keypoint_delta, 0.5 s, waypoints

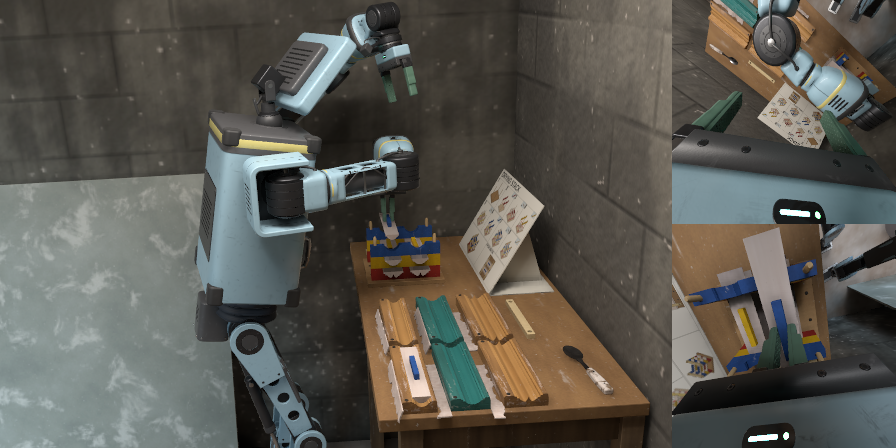R 127 691 2092, 1 99 -15, -100 0 -3, 11. L 162 288 1912, 21 96 -20, -39 26 88, 110. Base. Camera 877, -2 32 95, 100 5 0

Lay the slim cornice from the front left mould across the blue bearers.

R502504504487500501510499502 L501500500500501500500501500 B501500500
